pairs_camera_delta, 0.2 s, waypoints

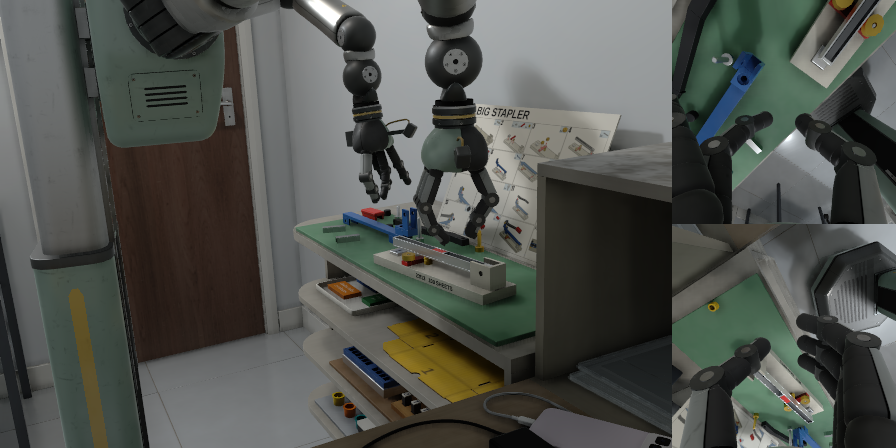R 172 6 966, 6 97 25, -100 6 -2, 26, tips 0 -23 145, 23 21 147, 0 21 147, -23 21 147. L 88 -63 1364, 16 98 15, -47 21 -86, 21, tips 0 21 145, 23 -99 133, 0 -19 147, -23 -101 130. Base. Camera 1203, -6 -97 -25

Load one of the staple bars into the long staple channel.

R: position x=+0 y=+0 z=+0 grip=-1 thumb thumb_x=+0 thumb_y=+0 thumb_z=+0 index index_x=+0 index_y=+0 index_z=+0 middle middle_x=+0 middle_y=+0 middle_z=+0 ring ring_x=+0 ring_y=+0 ring_z=+0 | L: position x=-27 y=-11 z=+54 rotation rx=+1.0 ry=-9.9 rz=+0.1 grip=+1 thumb thumb_x=+0 thumb_y=-1 thumb_z=+0 index index_x=+0 index_y=-3 index_z=-3 middle middle_x=+0 middle_y=+0 middle_z=+0 ring ring_x=+0 ring_y=-2 ring_z=-1 | base forward=+0 left=+0 turn_left=+0.0
